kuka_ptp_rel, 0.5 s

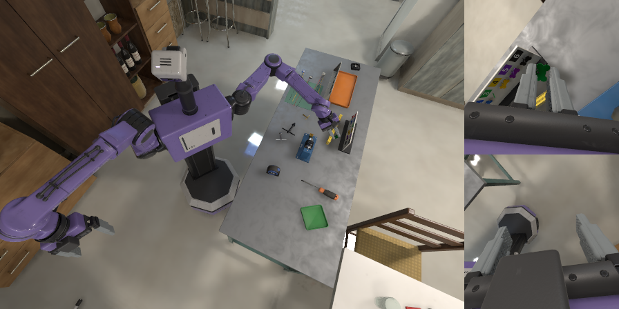R joints 159 -13 -64 81 79 -121 -19, 412 -458 458, 20 8 -98, 9 -99 -7, 94. L joints 80 121 92 112 60 48 -36, 396 661 136, 61 33 -72, -22 -80 -55, 18. Torso joints 747. Base. Camera 660 -125 1119, -40 21 -89, 49 87 -1

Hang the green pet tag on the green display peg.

R: PTP_REL {A1 0.02, A2 0.02, A3 0.02, A4 -0.06, A5 0.01, A6 -0.06, A7 0.08}
L: PTP_REL {A1 22.69, A2 4.53, A3 -25.60, A4 -15.28, A5 -26.49, A6 -31.28, A7 1.93}
L: GRIP(16.7)
